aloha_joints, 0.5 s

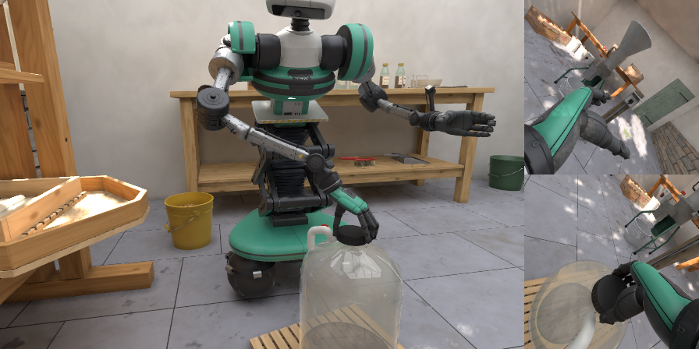R joints 71 23 -93 82 42 -32 17, 505 51 434, -1 0 -100, 54 84 -1, 73, tips 9 4 126, 21 91 126, 4 93 125, -13 89 122, -28 91 108. L joints -30 34 26 126 49 9 79, 487 370 732, 79 -61 -4, -61 -79 -5, 96, tips 15 12 123, 21 -106 124, 4 -106 125, -13 -107 122, -28 -104 102. Torso joints 71. Camera 1226 -312 792, -96 15 -24, 16 99 -2
[-0.523, 0.599, 0.459, 2.191, 0.860, 0.163, 1.385, 1.00, 0.015, 0.012, 0.123, 0.021, -0.106, 0.124, 0.004, -0.106, 0.125, -0.013, -0.107, 0.122, -0.028, -0.104, 0.102, 1.245, 0.404, -1.628, 1.429, 0.731, -0.553, 0.305, 0.76, 0.009, 0.004, 0.126, 0.021, 0.091, 0.126, 0.004, 0.093, 0.125, -0.013, 0.089, 0.122, -0.028, 0.091, 0.108, 0.071]

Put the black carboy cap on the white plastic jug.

[-0.523, 0.597, 0.462, 2.194, 0.861, 0.159, 1.384, 1.00, 0.015, 0.012, 0.123, 0.021, -0.106, 0.124, 0.004, -0.106, 0.125, -0.013, -0.107, 0.122, -0.028, -0.104, 0.102, 0.845, 0.115, -1.224, 1.356, -0.174, -1.286, 1.424, 0.61, 0.016, 0.046, 0.122, 0.020, 0.068, 0.125, 0.004, 0.081, 0.124, -0.013, 0.090, 0.122, -0.028, 0.092, 0.109, 0.071]
